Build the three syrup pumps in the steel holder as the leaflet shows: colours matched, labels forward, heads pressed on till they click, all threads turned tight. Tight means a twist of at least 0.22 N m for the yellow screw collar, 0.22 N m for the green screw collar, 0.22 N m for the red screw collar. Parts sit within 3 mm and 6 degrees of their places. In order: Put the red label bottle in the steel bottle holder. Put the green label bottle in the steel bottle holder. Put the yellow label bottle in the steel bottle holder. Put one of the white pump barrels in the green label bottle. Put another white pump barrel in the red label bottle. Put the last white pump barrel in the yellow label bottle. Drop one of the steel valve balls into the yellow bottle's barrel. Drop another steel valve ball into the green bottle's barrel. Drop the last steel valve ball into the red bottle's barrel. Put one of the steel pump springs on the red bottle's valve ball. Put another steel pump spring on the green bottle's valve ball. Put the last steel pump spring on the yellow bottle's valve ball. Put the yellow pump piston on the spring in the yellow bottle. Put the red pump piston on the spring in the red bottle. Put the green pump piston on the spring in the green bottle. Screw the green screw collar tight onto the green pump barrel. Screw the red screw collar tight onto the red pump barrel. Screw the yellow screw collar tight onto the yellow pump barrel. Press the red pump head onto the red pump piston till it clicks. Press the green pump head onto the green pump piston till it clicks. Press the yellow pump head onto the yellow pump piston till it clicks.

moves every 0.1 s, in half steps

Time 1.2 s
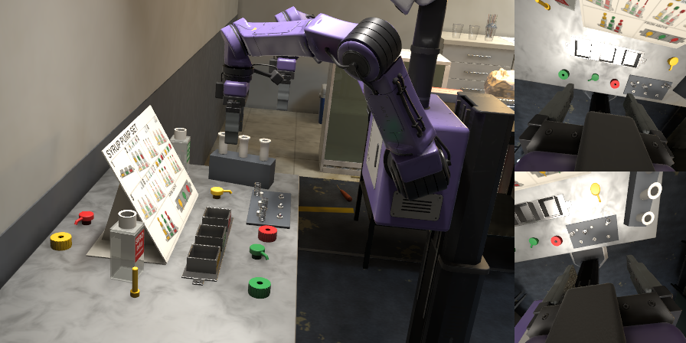C521 R526603653500600500507500600094e580565715 L496604576500600500507500600094e555541517

hold
R500494500 L500494500
R500480500e500482500 L500482500e500482500
R500462500e500464500 L500462500e500464500
R500444500e500446498 L500444500e502446500
R502432500e502436498 L502432500e502440502
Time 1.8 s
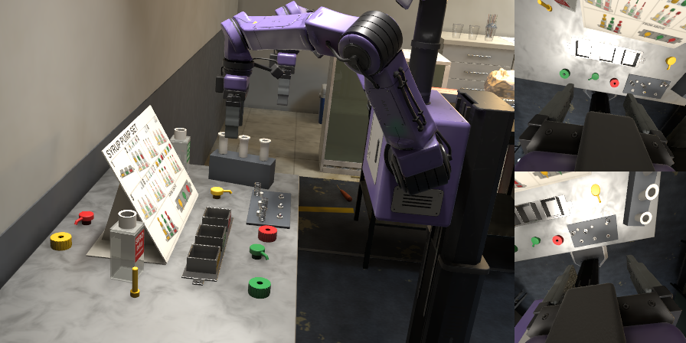C521 R526598653500600500507500600094e580561714 L496600576500600500507500600094e555537517

R502432500e502436498 L502432500e502440502
R500438500e500440498 L500436500e502442500
R500448500e498446502 L500448500e498444500
R500464500e498456504 L500464500e496452498
hold
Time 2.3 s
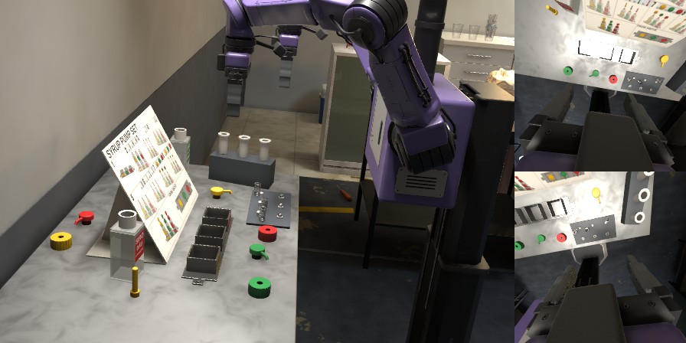C521 R527586653500600500507500600094e581550714 L496588577500600500507500600094e555525518

hold
hold
hold
B502500499
B510500492
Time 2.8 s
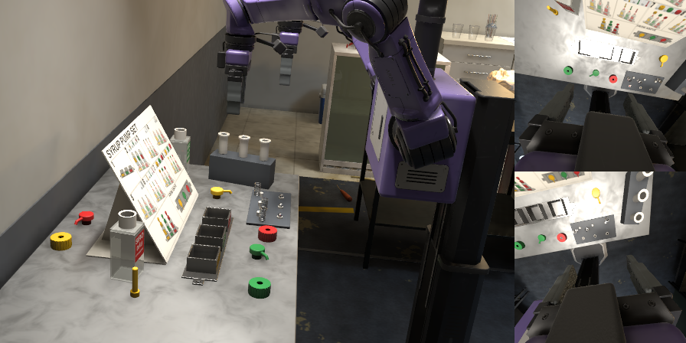C521 R526585653500600500507500600094e580548715 L496587577500600500507500600094e554524517

B526500481
B542499468
L486506505 B552498461
B554498459
R496502504 B549498464
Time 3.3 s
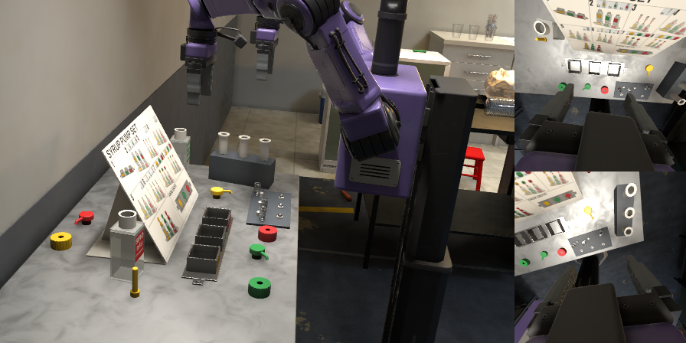C521 R510586666500600500519500598094e574548720 L471588594501600500519500598094e527524526

B537499472
B520500485
R512496495 L511494493
hold
hold
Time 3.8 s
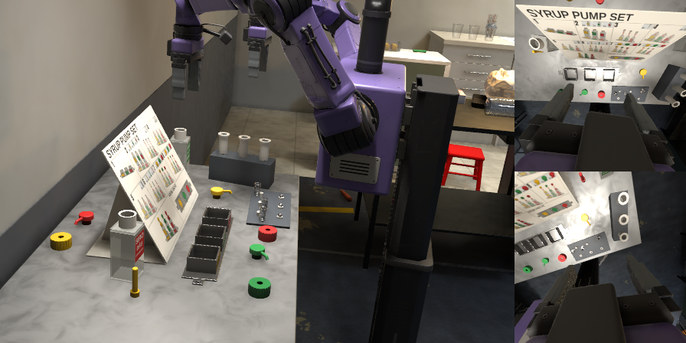C521 R508585670500600500523500597094e570548723 L466587599500600500523500597094e514524532

R498500498 L498500500
hold
hold
hold
hold
